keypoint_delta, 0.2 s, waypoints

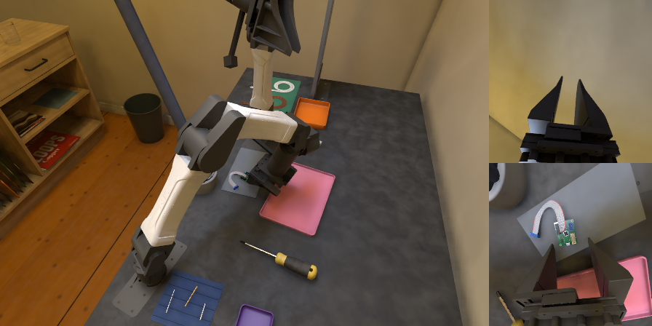R 34 676 626, -25 95 19, 57 -2 82, 60. L 87 247 549, 73 20 -66, 64 16 75, 27. Camera 705, 0 71 71, 100 0 0

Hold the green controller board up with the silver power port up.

R498505497498498499498500499 L500500500501500501501500500
